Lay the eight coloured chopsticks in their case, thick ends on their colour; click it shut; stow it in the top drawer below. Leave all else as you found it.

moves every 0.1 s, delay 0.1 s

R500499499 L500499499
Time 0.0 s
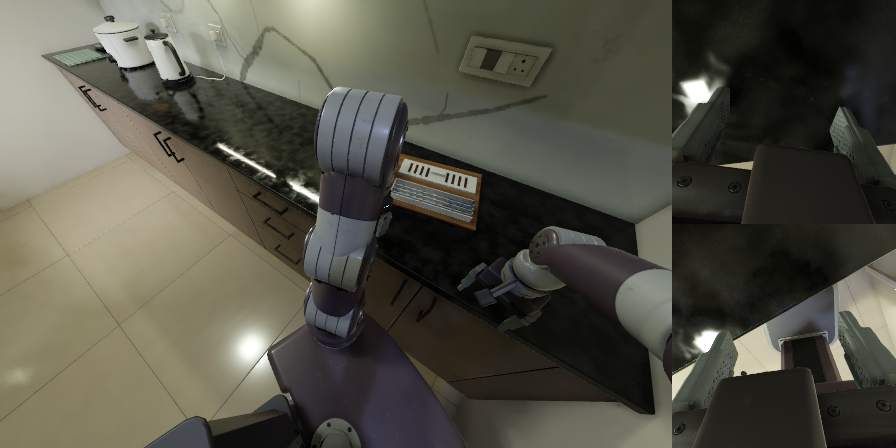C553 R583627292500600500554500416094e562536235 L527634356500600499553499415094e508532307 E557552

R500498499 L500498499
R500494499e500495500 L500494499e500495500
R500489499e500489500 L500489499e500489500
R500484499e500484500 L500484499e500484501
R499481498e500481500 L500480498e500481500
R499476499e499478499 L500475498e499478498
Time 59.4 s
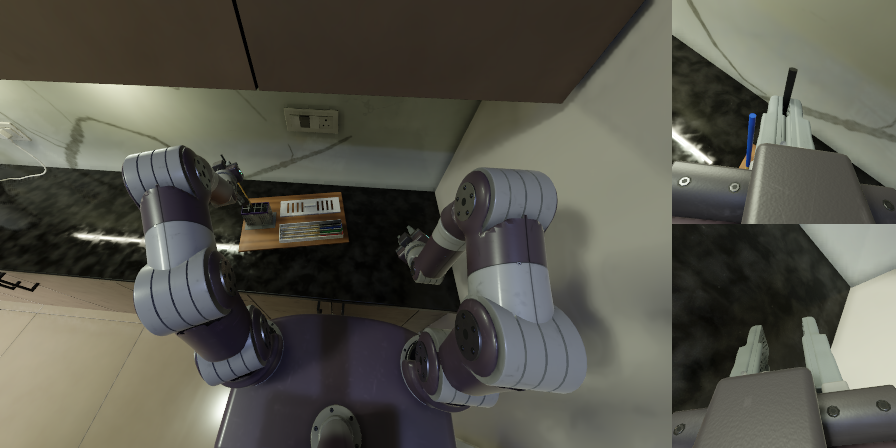C554 R560655354508557582562433541033e555553298 L407624408469535589592487537005e441554312 E505554

L545495531478518512500
L554509526478521512500
L561518518479523512500
L566521510480524512500
L570524502481525512500
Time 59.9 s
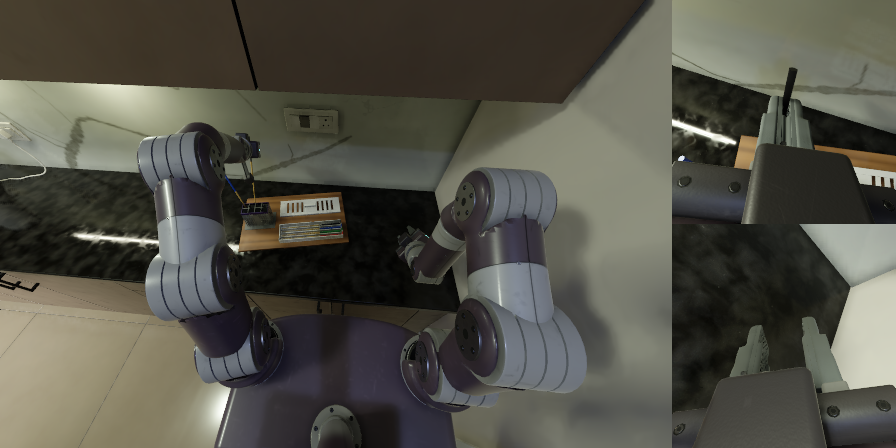C554 R560655354508557582562433541033e555553298 L429621422486560579599515506005e448551316 E505554

L573526495481526512500
L570529489482527512500
L567532483483527511500
L562538478484527510500
L556544473484527510500
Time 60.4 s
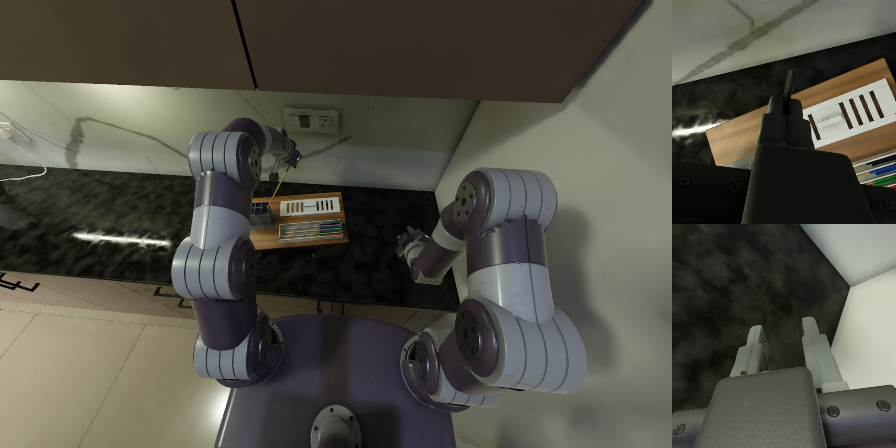C554 R560655354508557582562433541033e555553298 L464635419502582558584529455005e460556324 E505554

L550550470484527510500
L543553467484526510500
L534555465484526509500
L526554464483527508500
L518546465483526507500
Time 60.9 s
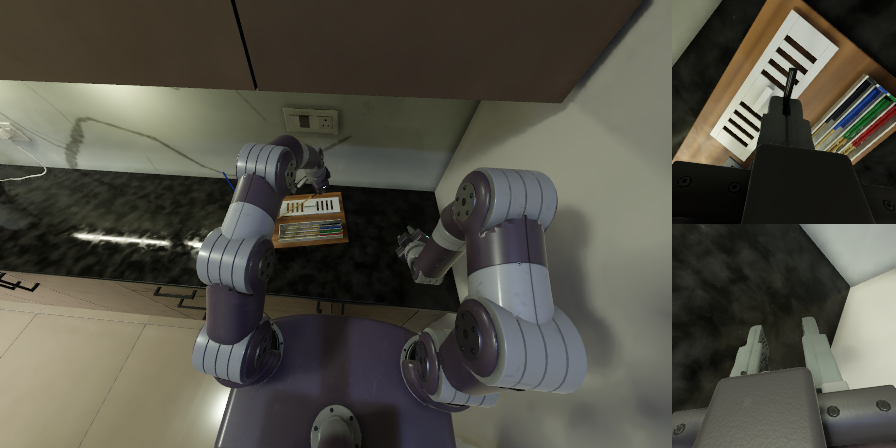C554 R560655354508557582562433541033e554553298 L488661403507595529547523415005e472567330 E505554

L513536466484523506500
L508523472487518504500
L504512479491512503500
L501504488495506501500
hold
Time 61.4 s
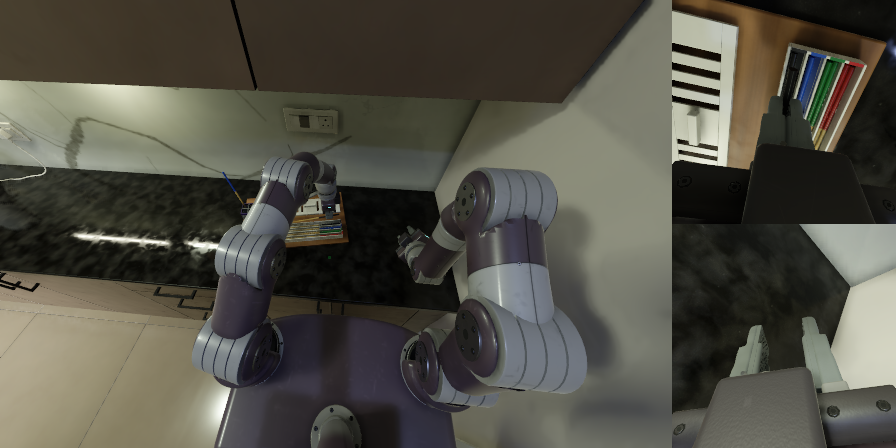C554 R560655354508557582562433541033e554553298 L495677389503600502511502401005e477577334 E505554

hold
L499499499500500500500
L499501499
L499509499500500501500
L499516500
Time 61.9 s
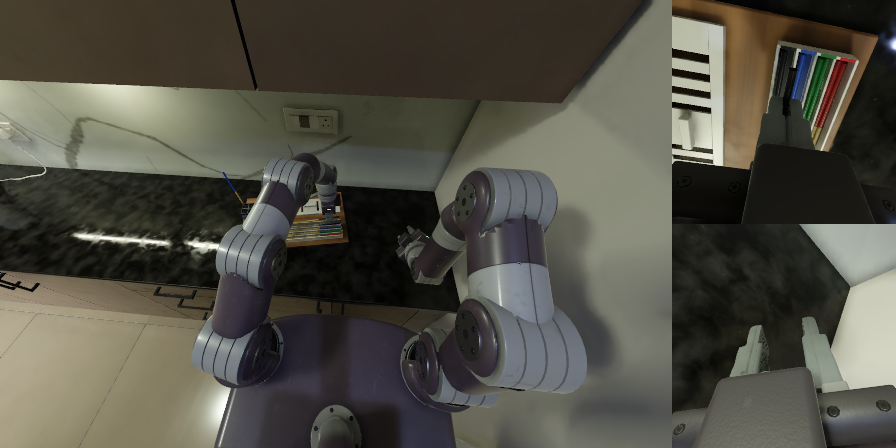C554 R560655354508557582562433541033e555553298 L495679387503600500509500400005e477577335 E505554

L499517500
L499513500500500500510
L499507499
hold
hold
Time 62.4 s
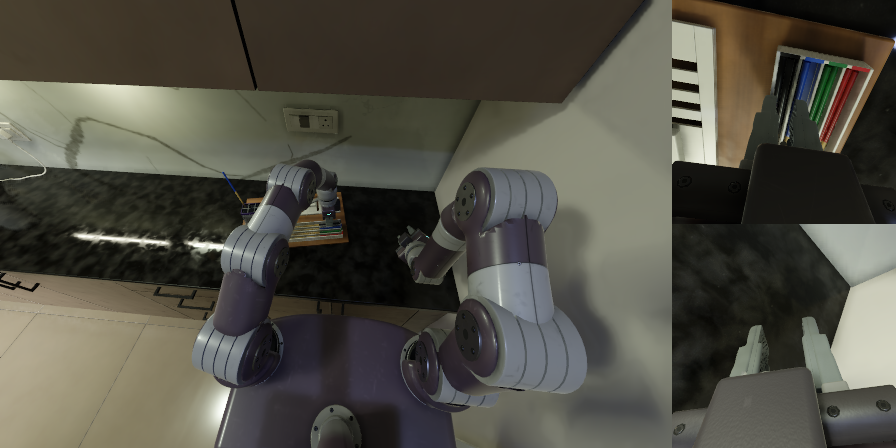C554 R560655354508557582562433541033e555553298 L494686388502600500509499400015e478583337 E505554

L499496499501500500500
L495484499503497499500
L489470499505492498519
L478462499510484497500
L469461499514477496500
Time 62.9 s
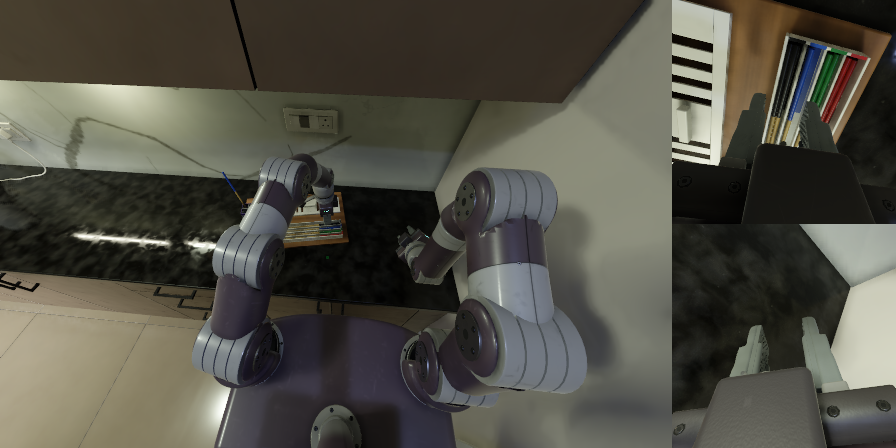C555 R560655354508557582562433541033e554553298 L491678388504600506517505402034e476576334 E505554

L464464499516473494500
L462469500516473493500
L461473500515473493500
L462476500515473492500
L462478500516474491500
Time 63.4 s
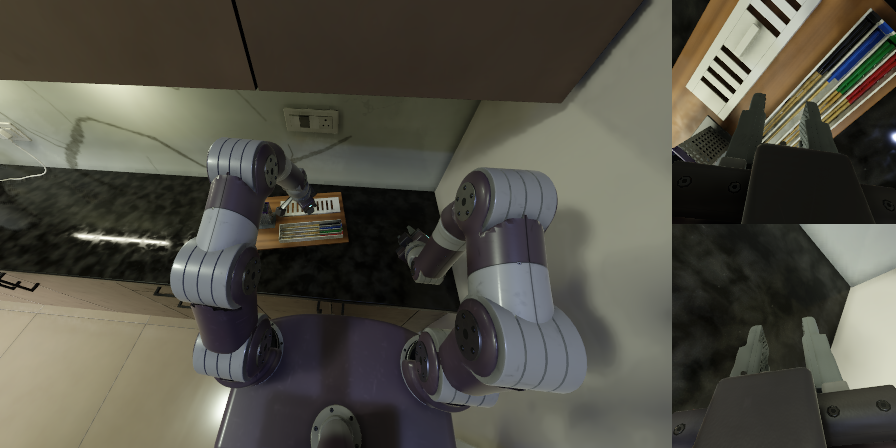C554 R560655354508557582562433541033e555553298 L473661388505593536561525425034e465557322 E505554

L461479501517474490500
L460480501517475490500
L458481500517475490500
L456483500517476489500
L456484501518476489500
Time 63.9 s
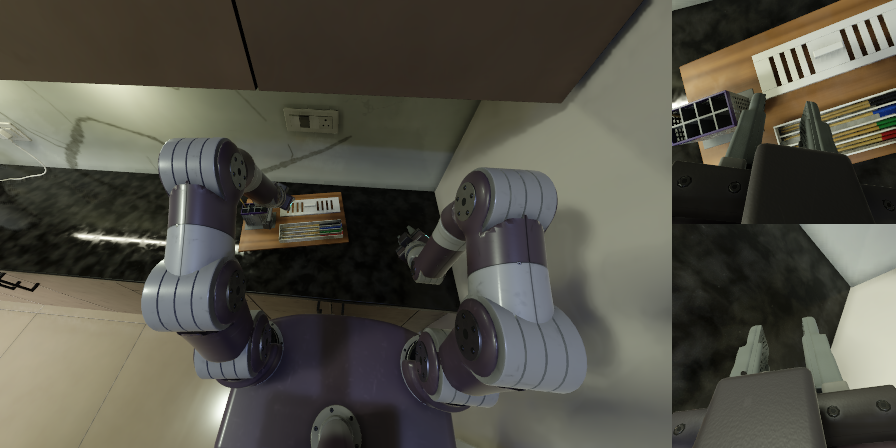C554 R560655354508557582562433541033e555553298 L453651389498578563591527470034e456550312 E505554

L455484502519476488500
L453485502519477488500
L452486502520478489500
L451487503520478489500
L450490503520479489500
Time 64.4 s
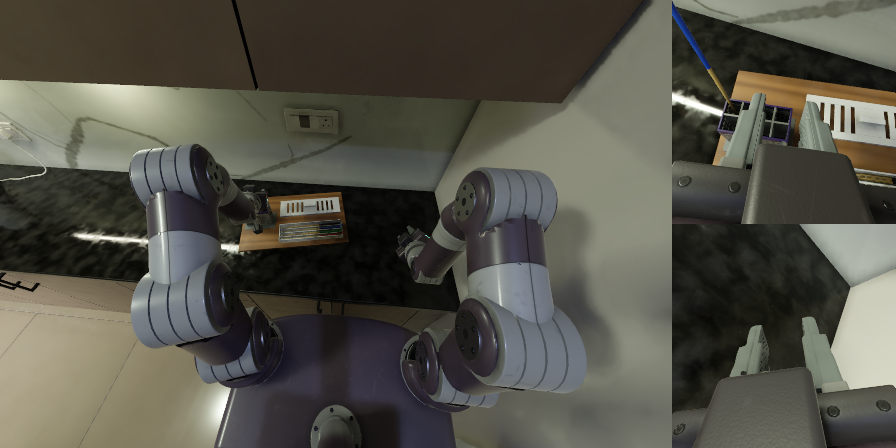C554 R560655354508557582562433541033e555553299 L429644391482555582598508516034e448552309 E505554

L452492504519482491500
L460495504515486494500
L470498503510490496500
L483499501505495498500
hold
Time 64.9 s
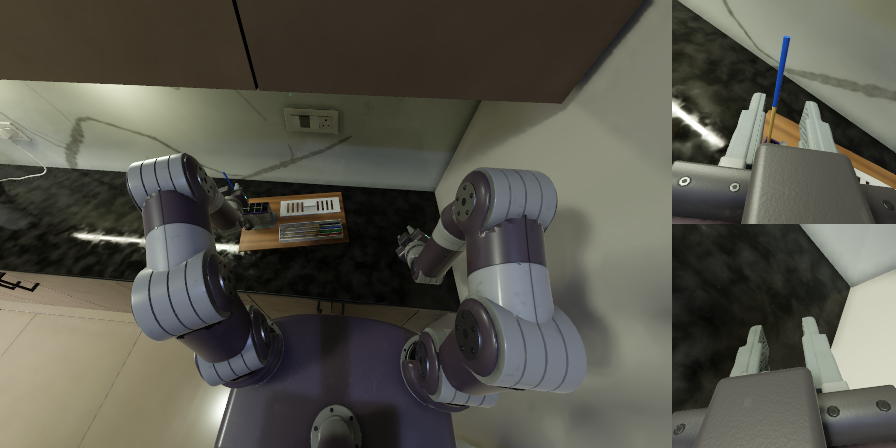C554 R560655354508557582562433541033e555553298 L409641393467536587591487540034e440558313 E505554

hold
L501499499
L500499501500499500482
L495499511
L491499520501500501500
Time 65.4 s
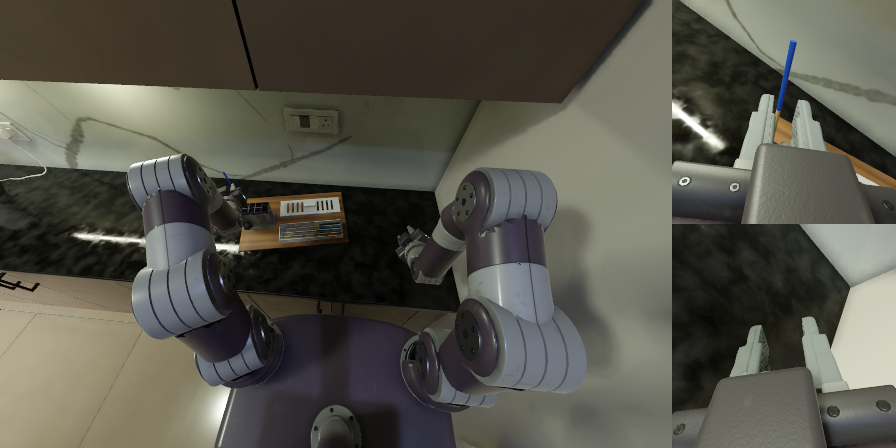C554 R560655354508557582562433541033e555553299 L408641394466536587590487541016e439559313 E505554

L489501524
L490504522
L492504517
L495503511501500501484
L498501505
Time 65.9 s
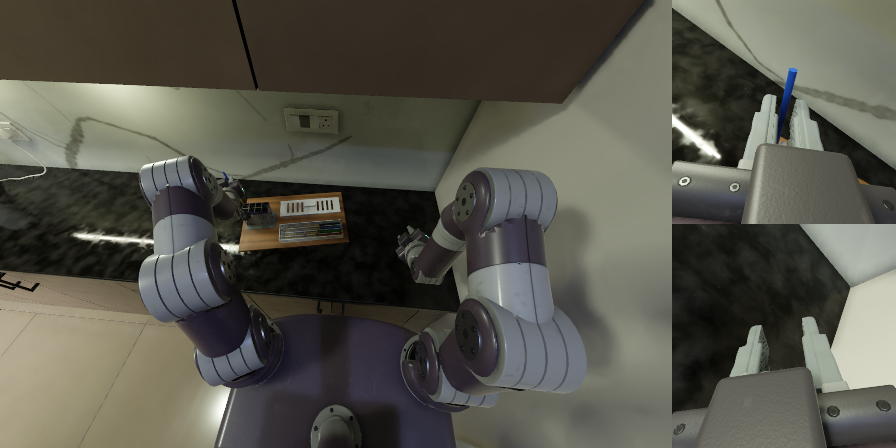C554 R560655354508557582562433541033e555553298 L403643405466535587591488540016e437564319 E505554

hold
hold
L500497499
L498484501
L497466502
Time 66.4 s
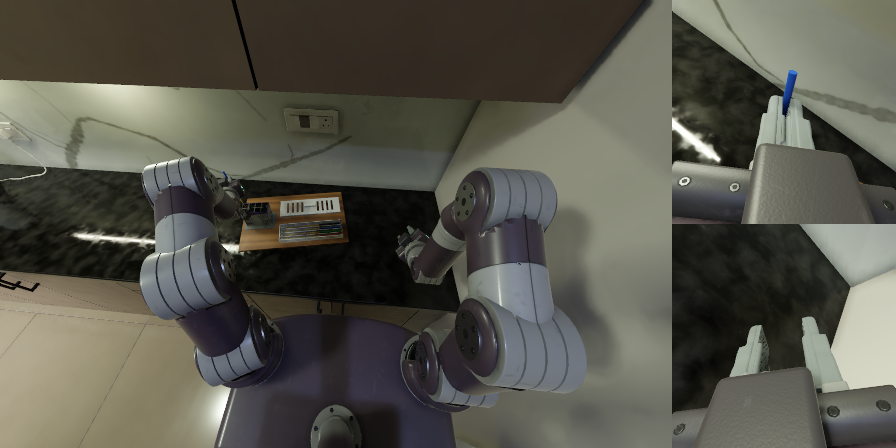C554 R560655354508557582562433541033e555553298 L403643406466534588591488540005e436565320 E505554

L495448503500499500500
L497440505498500501500
L508449514492505503500
L523467524485510507500
L539488528480515509500
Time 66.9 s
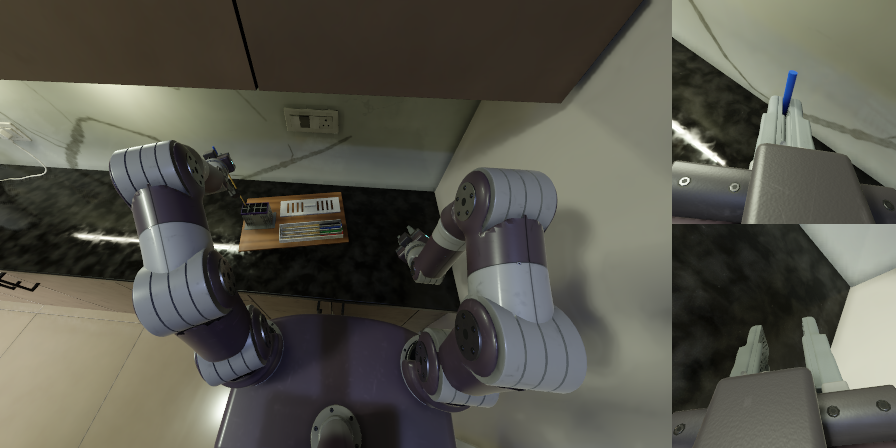C554 R560655354508557582562433541033e555553299 L403619411468539586593494537005e440552312 E505554

L551505526478519510500
L559515519479522510500
L564519511480523510500
L568521503481523510500
L571522497482524510500
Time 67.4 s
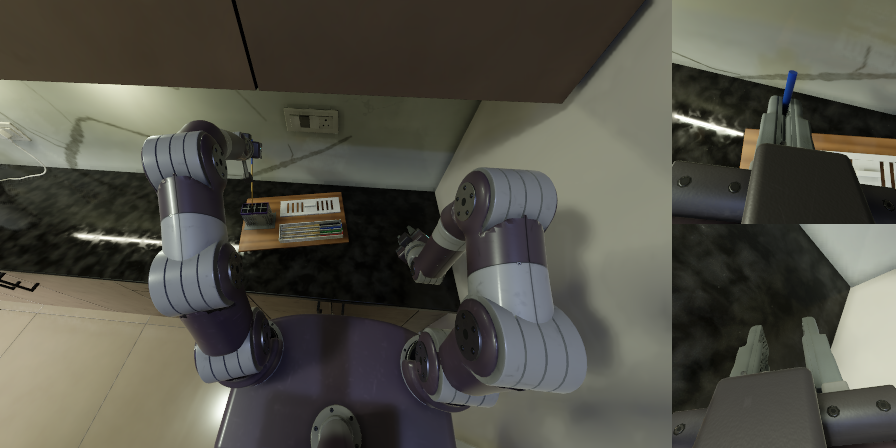C554 R560655354508557582562433541033e555553298 L430624421487565574598519500005e447552317 E505554

L570524491484524510500
L568526487484525509500
L564529482485525509500
L561533477485525509500
L556538473486524509500
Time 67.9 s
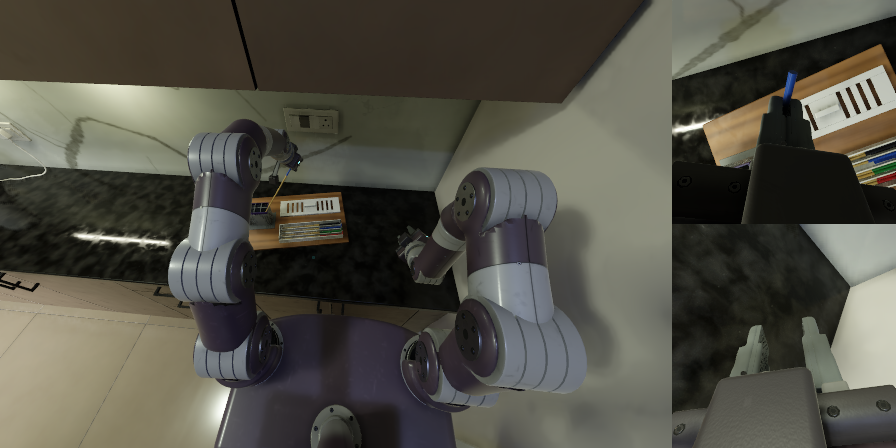C554 R560655354508557582562433541033e555553298 L465637415502583555583529452005e459555322 E505554

L551543471486524508500
L545547469486524508500
L539550468485525509500
L530552466484525509500
L523552465483525509500
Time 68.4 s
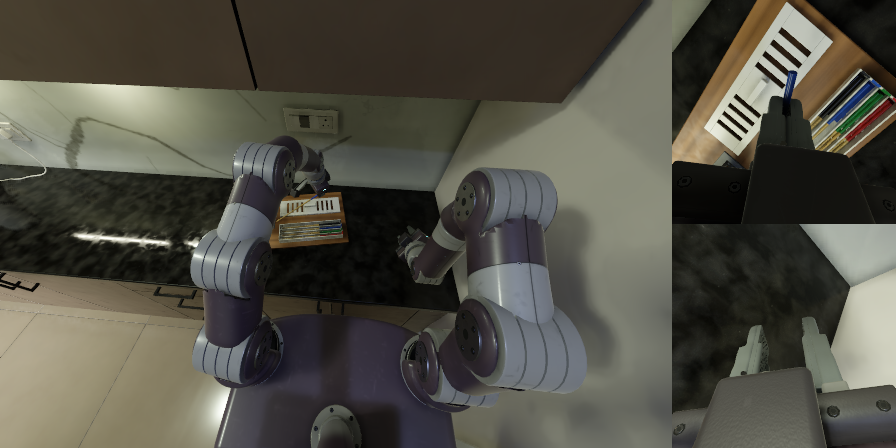C554 R560655354508557582562433541033e555553298 L488661400506595529548523415005e471563327 E505554

L516544466484523508500
L511535468485521507500
L506522474488516505500
L503512481492511503500
L501504489496506501500
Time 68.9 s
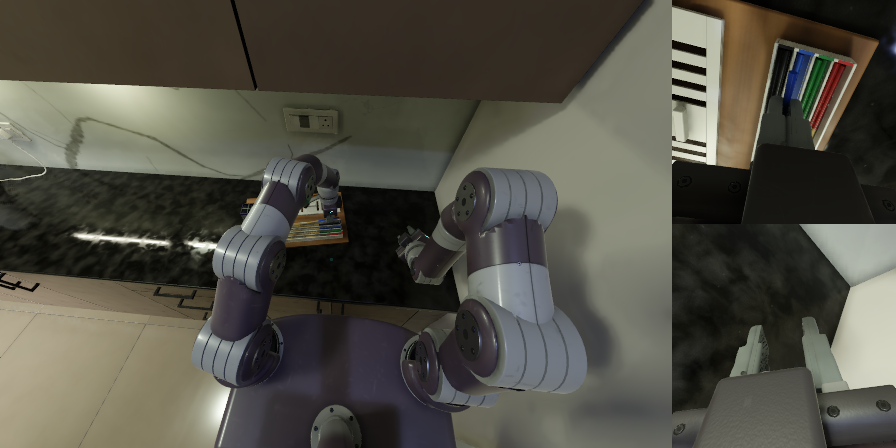C554 R560655354508557582562433541033e554553298 L495679385500600503513503401005e478576333 E505554

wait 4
L499499499
hold
hold
L499499499
hold
hold
L500508499500500501500
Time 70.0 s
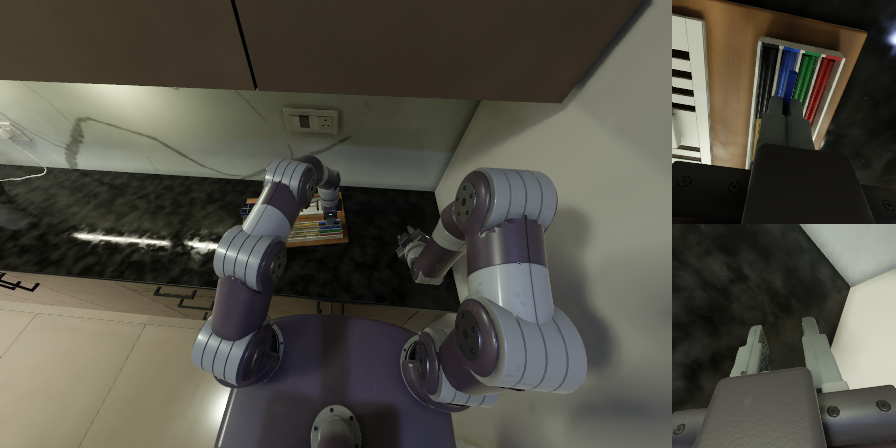C554 R560655354508557582562433541033e555553298 L495680383499600500509500400005e479576333 E505554

L500517498499499501500
L500519498
L500513499500500500510
L499507499501500500509
hold
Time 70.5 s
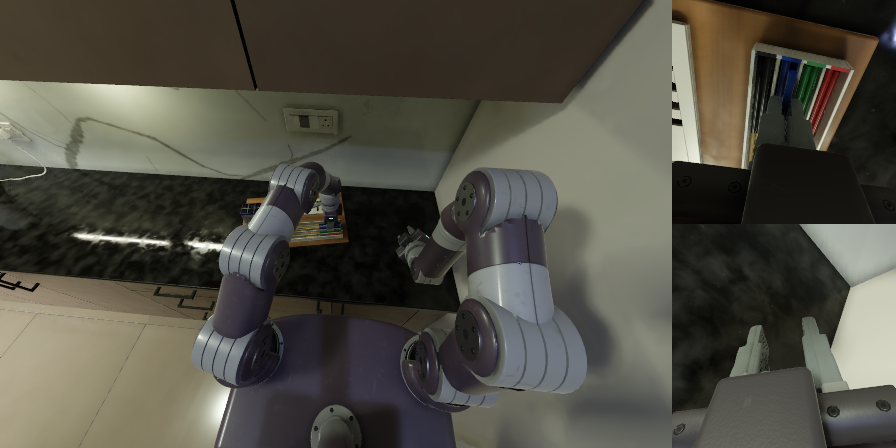C554 R560655354508557582562433541033e554553298 L495687383498600499510499400015e480582335 E505554

hold
L499497501500500500520
L493487509501500500500
L484477519503500500500
L474478531504500500500
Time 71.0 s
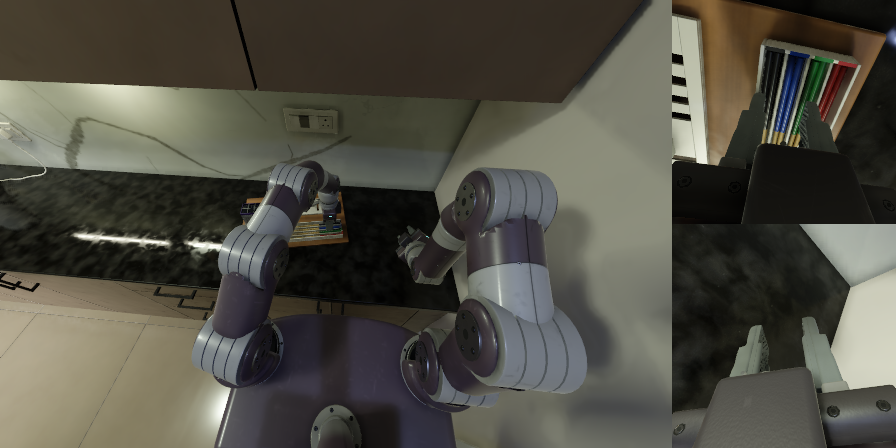C554 R560655354508557582562433541033e554553298 L493684386498600501510501401034e479581335 E505554

L466486540504500500500
L463494545503500500500
L463498545504500500500
L470502536504500500500
L478503526505500500500
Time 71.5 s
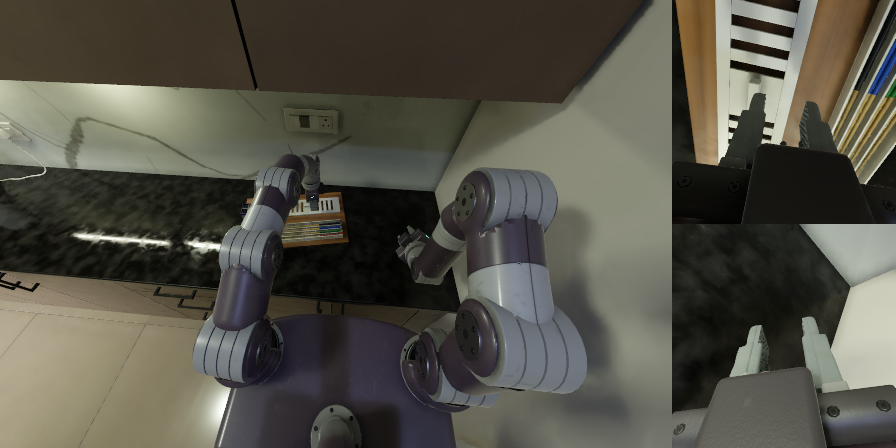C555 R560655354508557582562433541033e555553298 L476679407499600507510507401034e469588341 E505554

L489502514
L496500505
hold
hold
hold
hold
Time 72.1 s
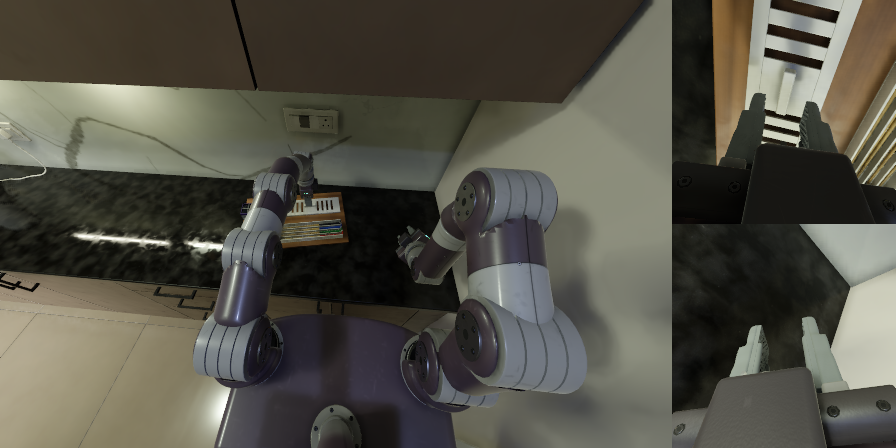C554 R560655354508557582562433541033e555553298 L472680413499599510510510401034e466594344 E505554

hold
L501499498
hold
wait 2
L500507499499501500492
L500514499
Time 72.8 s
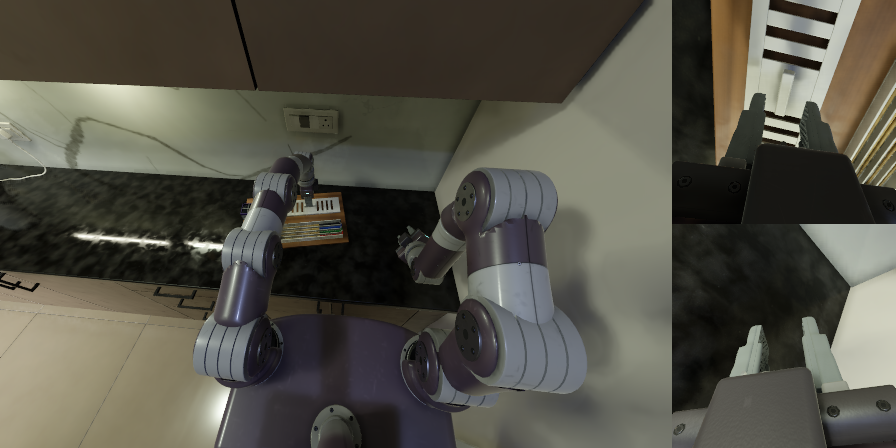C554 R560655354508557582562433541033e555553298 L473680412499599510510510401034e466594344 E505554

L499517499
L499513500500500500500
L500510500
L500507500
L500504499
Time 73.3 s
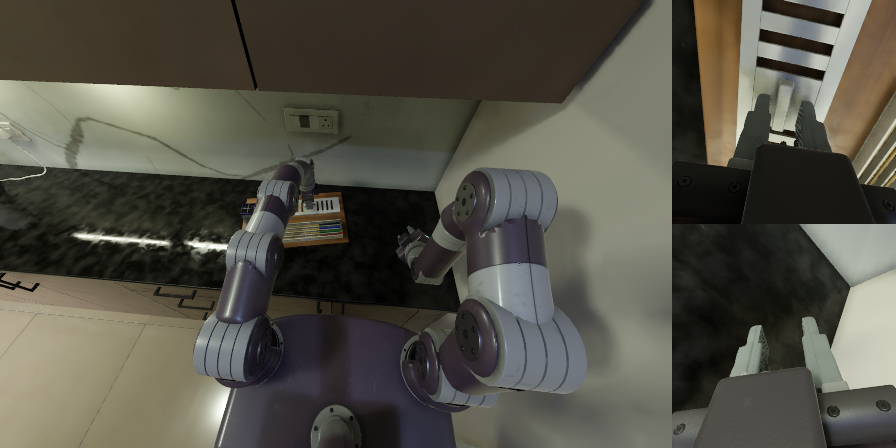C554 R560655354508557582562433541033e555553298 L472688413499600509509509401026e466601345 E505554

hold
hold
L500499499500500500492
hold
hold
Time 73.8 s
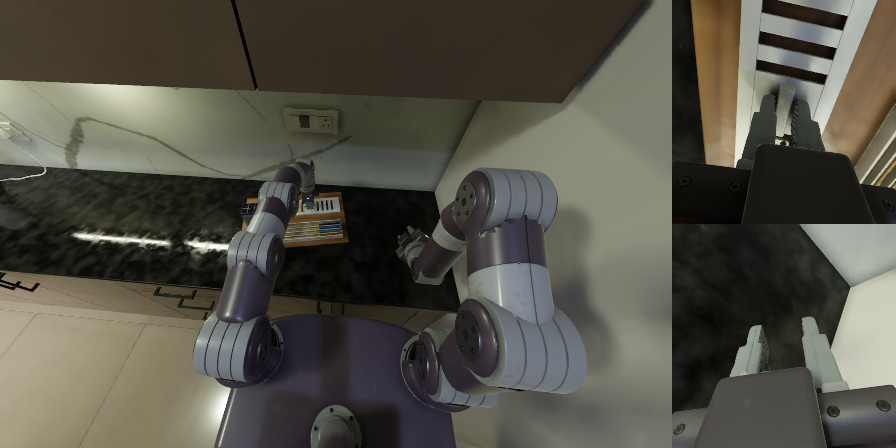C554 R560655354508557582562433541033e555553298 L472689413499600509509509401018e466602345 E505554

hold
L500499498500500500482
hold
hold
hold
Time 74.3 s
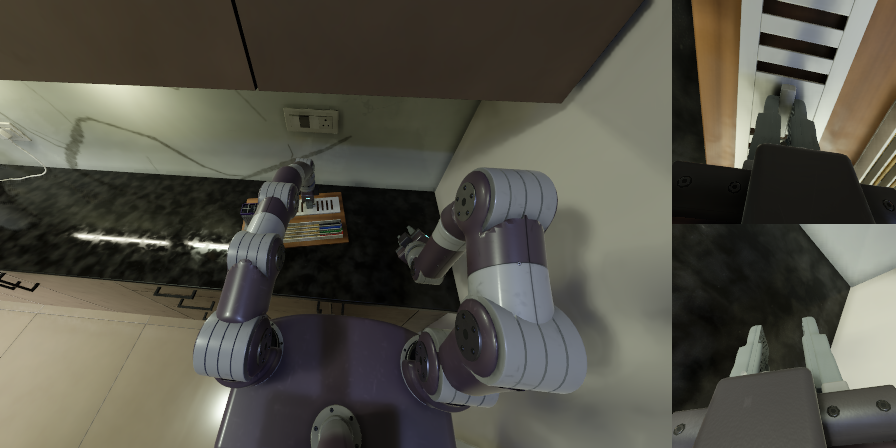C554 R560655354508557582562433541033e555553298 L472688413499600509509509401011e466602345 E505554

L500495496
L501483490499500500500
L502475480
L503476467499500500500
L504483457498500500500
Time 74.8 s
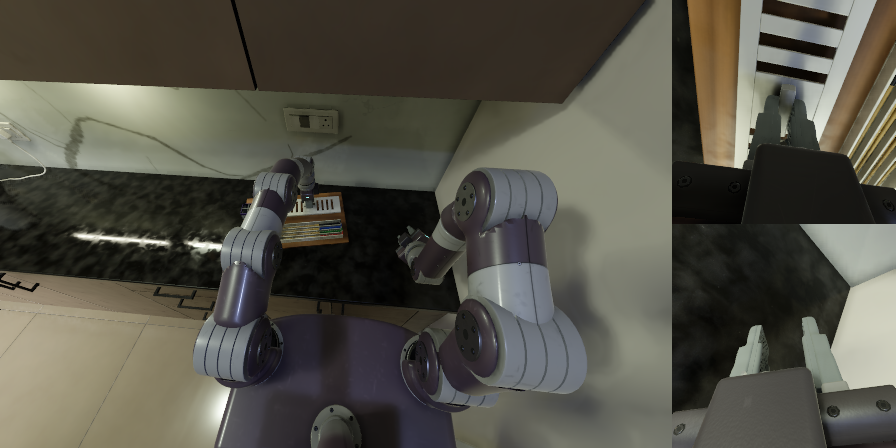C555 R560655354508557582562433541033e555553298 L473682407499600508509508401011e467593343 E505554

L504489453
L504495454
L503499457
L503501464498500500500
L502502473
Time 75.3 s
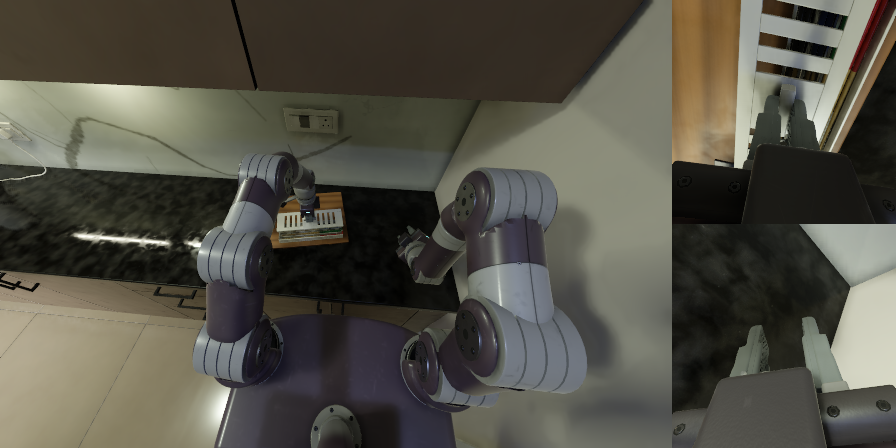C554 R560655354508557582562433541033e555553298 L475679385499600507509507401011e468573333 E505554

L501502483
L500501492
hold
hold
hold
hold
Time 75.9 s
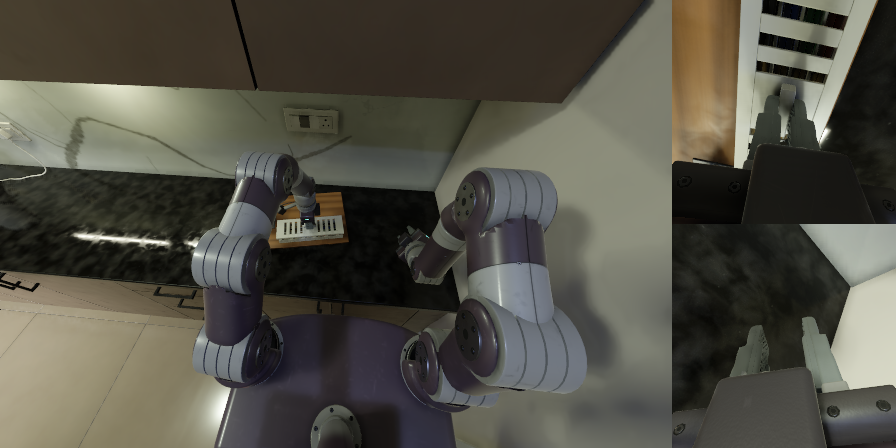C554 R560655354508557582562433541033e555553298 L475680379499600505509505401011e468570331 E505554

L501503499499500499500
L501508500498500499500
L501509500
L500507499
L500504499
L500504499
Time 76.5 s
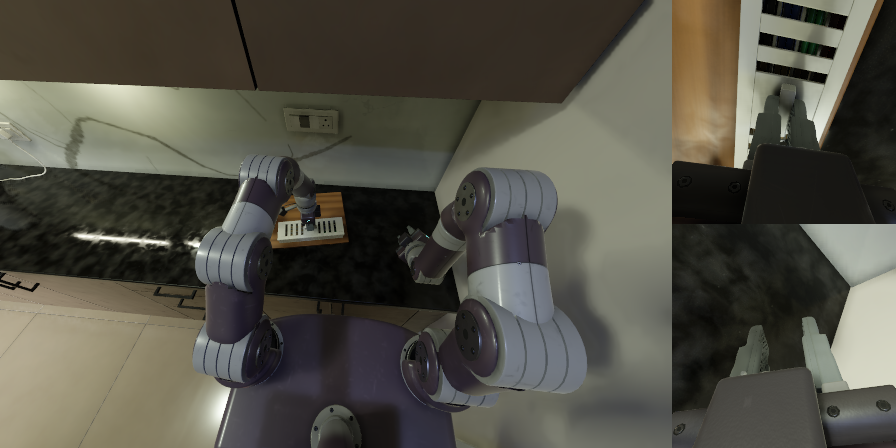C554 R560655354508557582562433541033e555553298 L476684380499600503509503401011e468573332 E505554

L500505499
L500507499
L500510499
L500512499
hold
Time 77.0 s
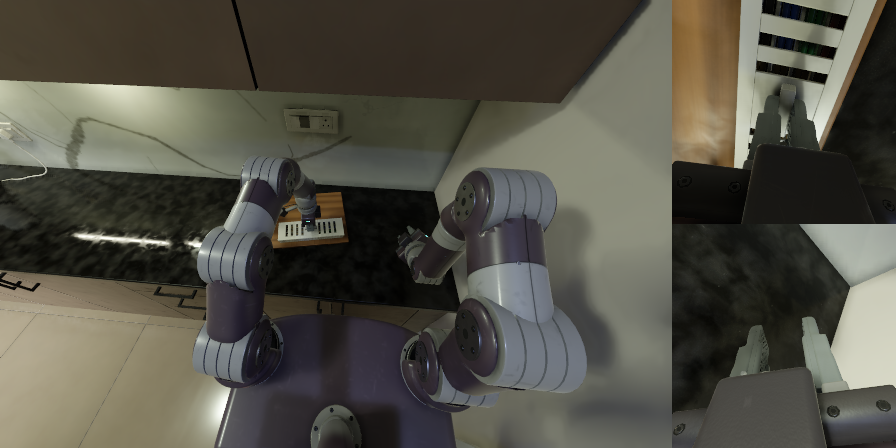C554 R560655355508557582562433541033e555553299 L476685381499600503509503400011e469575334 E505554

L500512498
hold
hold
L500505498
L500498498
L499490497
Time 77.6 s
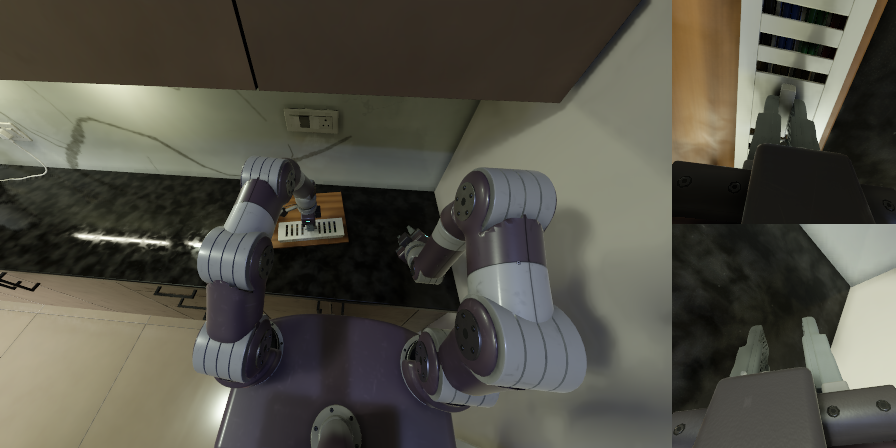C554 R560655354508557582562433541033e555553299 L476685380499600504509504401011e469575334 E505554

L497482493
L491476484500502499500
L483476476500503499500
L469481471500503500500
L458487469
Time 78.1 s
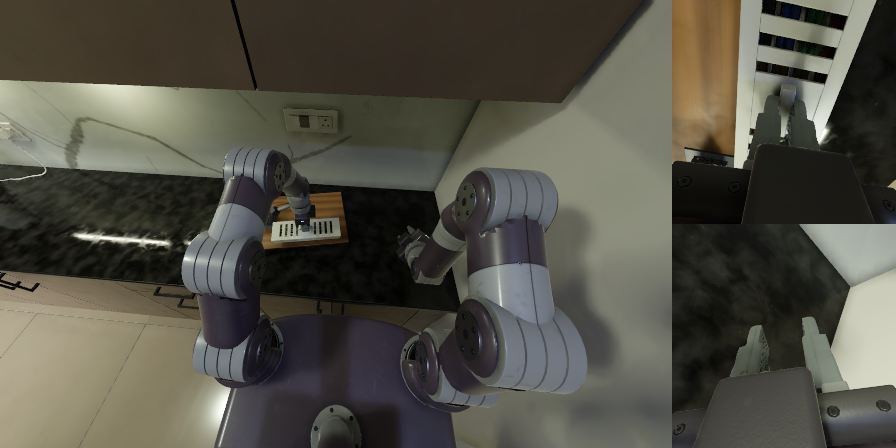C554 R560655354508557582562433541033e555553298 L471676373501600504506504400011e466566328 E505554

L450493470500497500500
L446496473499494501500
L443498476499491501500
L443499479499489501500
L442499481500487501500
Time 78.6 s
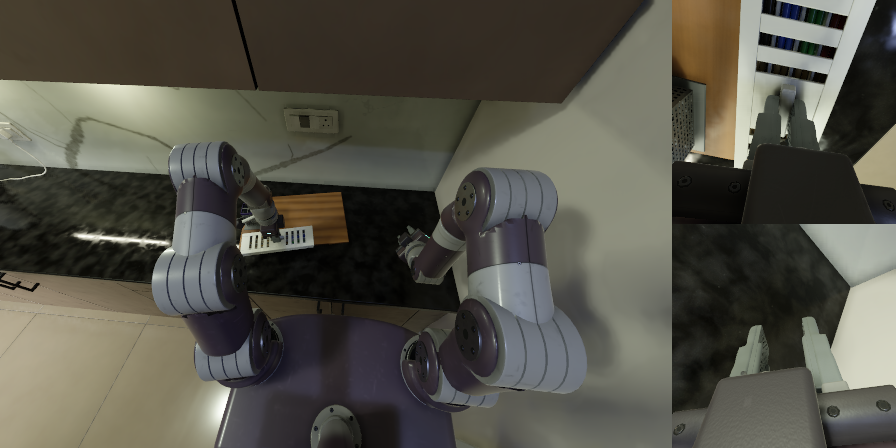C554 R560655354508557582562433541033e555553298 L444673360501600504515504401011e451558320 E505554

L441500482500486501500
L440500483500485501500
L441500485500485501500
L441500486500485501500
L441501487500485501500
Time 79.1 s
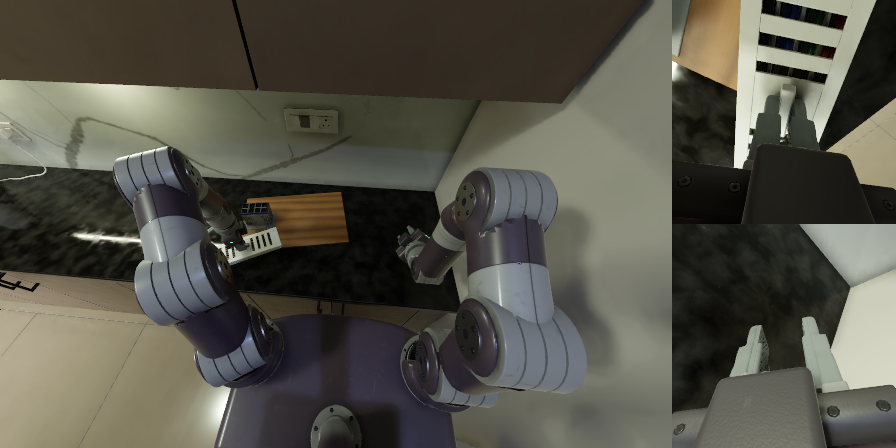C554 R560655354508557582562433541033e555553298 L415674352500600504539503408011e434558316 E505554

L444500489500486501500
L448500490500487502500
L456500491499489501500
L463499493500491501500
L471499495500494501500
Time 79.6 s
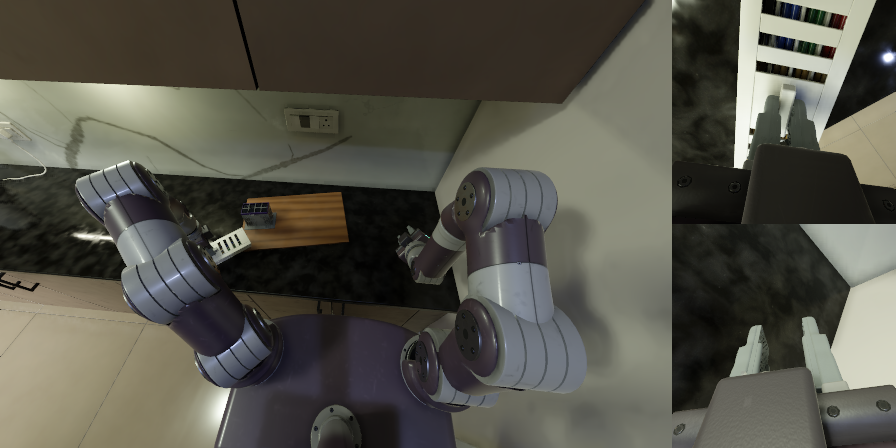C554 R560655354508557582561433541033e555553298 L389675347499600503559503419011e420562313 E505554

L479499496500495501500
L489498498
hold
L500498499
hold
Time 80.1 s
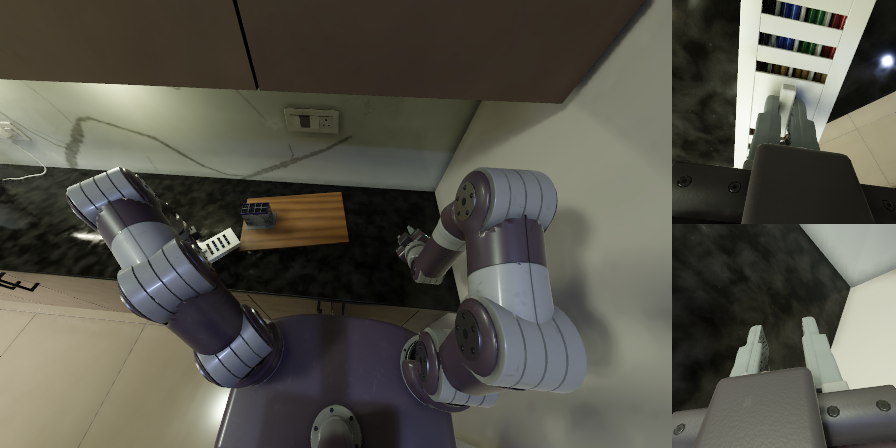C554 R560655354508557582561433541033e555553298 L382675346498600503563503423011e415565312 E505554

hold
B498502499
B496505497
B492510495
B489514493
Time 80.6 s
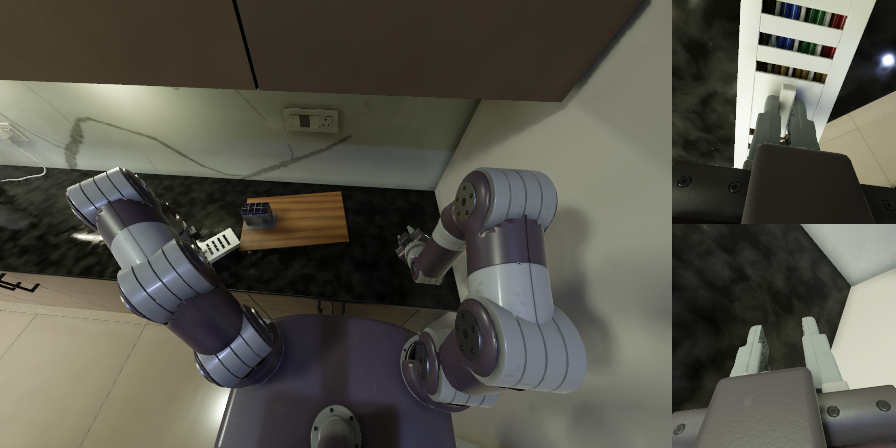C555 R560655354508557582562433541033e555553298 L381675346498600503563503423011e414565311 E505554

B486518492
B483522490
B480526487
B477529485
B474533484
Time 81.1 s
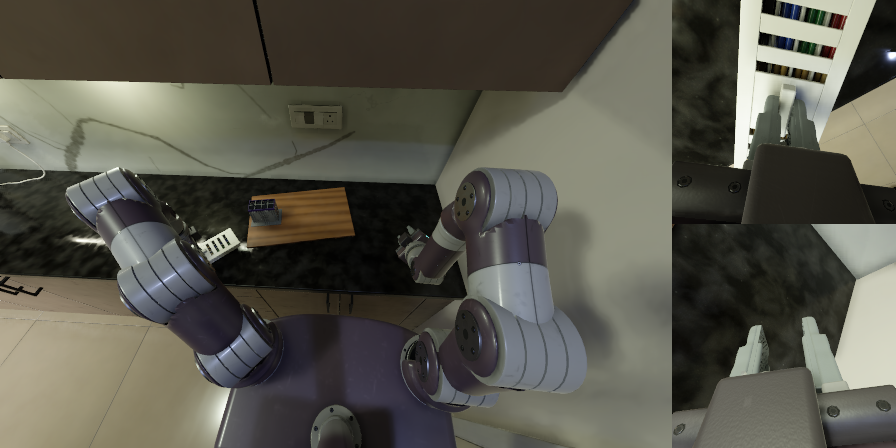C554 R560655354508557582562433541033e556553299 L381675346498600503563503423011e415565312 E505554

B472536483
B470540481
B467543479
B465546477
B463548476
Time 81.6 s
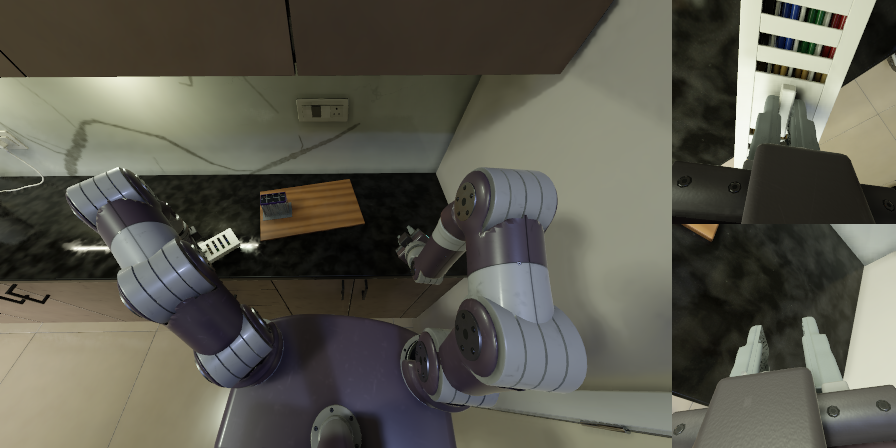C554 R560655354508557582562433541033e557553300 L381675346498600503563503423011e416565312 E505554

B461551475
B459553474
B458555473
B456557472
B455559472
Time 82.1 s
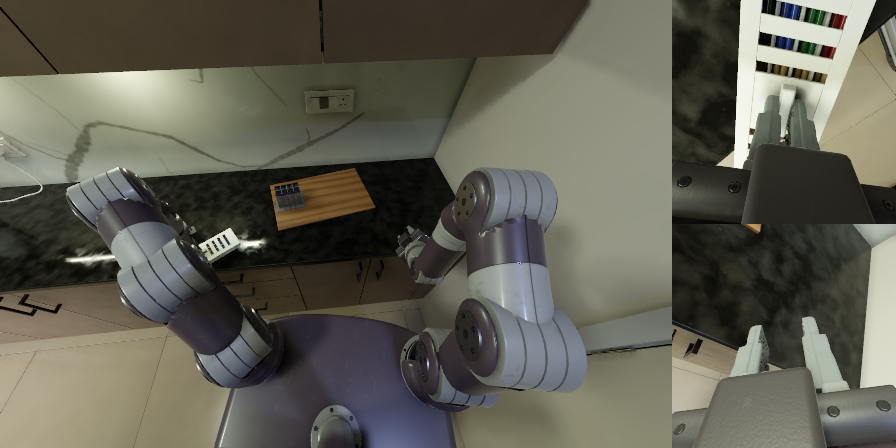C554 R560655354508557582562433541033e557553301 L381675346498600503563503423011e417565313 E505554

B454560471
B454561470
B453562470
B453563470
B453562470
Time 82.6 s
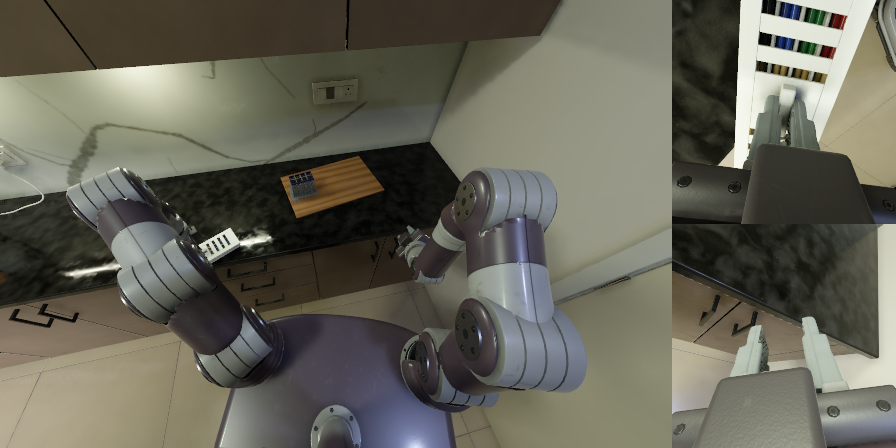C554 R560655354508557582562433541033e558553301 L381675346498600503563503423011e417565313 E505554

B453562469
B453562469
B454561470
B454560471
B455559472
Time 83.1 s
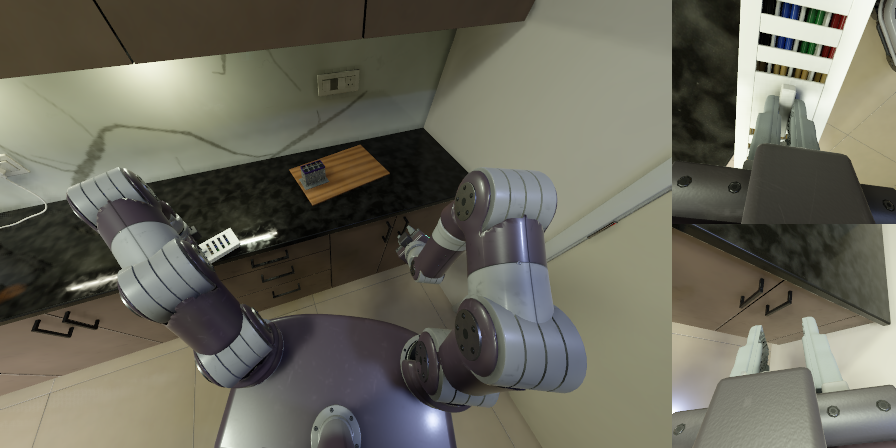C554 R560655354508557582561433541033e558553301 L381675346498600503563503423011e417565313 E505554

B456557472
B458556473
B460553474
B461551475
B462548476
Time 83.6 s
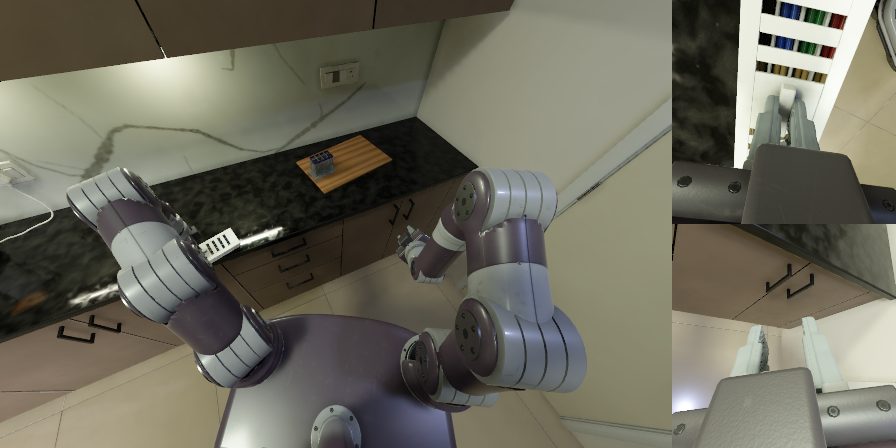C554 R560655354508557582561433541033e558553301 L381675346498600503563503423011e417565313 E505554

B465546478
B467543479
B469540480
B471537482
B475533484
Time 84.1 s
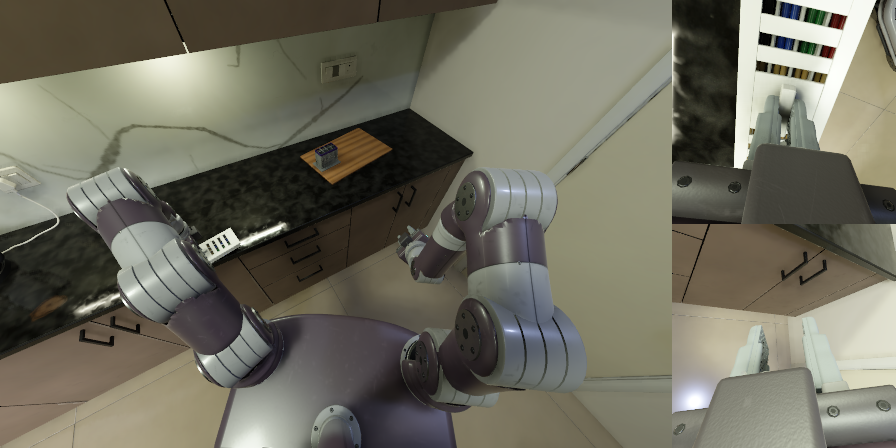C554 R561655354508557582561433541033e557553300 L382675346498600503563503423011e417565313 E505554

B477529486
B480525487
B483522489
B486518491
B489514494
